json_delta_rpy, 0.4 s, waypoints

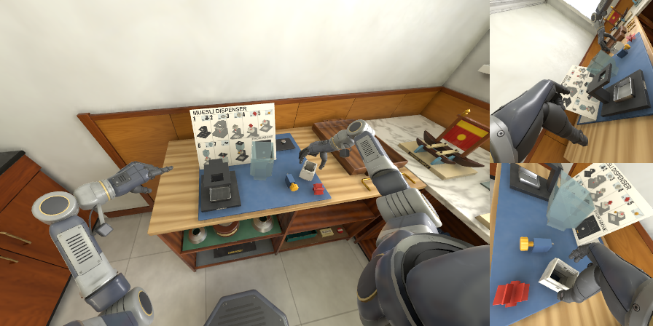R 582 -422 104, -1 0 -100, 64 77 0, 74, tips 15 3 125, 24 92 126, 6 93 125, -10 40 66, -21 39 60. L 518 210 211, 56 -33 -76, -31 77 -56, 69, tips 15 10 124, 15 -103 125, 6 -44 74, -10 -40 66, -21 -39 59. Base. Camera 113 -16 654, 69 -13 -71, -19 -98 0

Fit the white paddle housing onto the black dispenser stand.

{"right": {"position": {"x": -1.3, "y": 0.0, "z": -31.6}, "rotation": {"roll": 0.0, "pitch": -0.1, "yaw": 0.0}, "grip": 0.51, "thumb": {"thumb_x": 0.0, "thumb_y": 10.3, "thumb_z": -0.7}, "index": {"index_x": -0.1, "index_y": -16.1, "index_z": -0.7}, "middle": {"middle_x": 0.0, "middle_y": -12.9, "middle_z": 0.1}, "ring": {"ring_x": -0.8, "ring_y": 0.1, "ring_z": 0.3}, "little": {"little_x": 0.4, "little_y": 0.0, "little_z": 0.1}}, "left": {"position": {"x": 0.1, "y": -0.1, "z": -0.1}, "grip": 0.71, "thumb": {"thumb_x": -0.1, "thumb_y": -0.3, "thumb_z": 0.5}, "index": {"index_x": 0.0, "index_y": 0.2, "index_z": 0.1}, "middle": {"middle_x": 0.0, "middle_y": 0.0, "middle_z": 0.1}, "ring": {"ring_x": 0.0, "ring_y": 0.0, "ring_z": -0.1}, "little": {"little_x": 0.3, "little_y": 0.0, "little_z": 0.2}}}
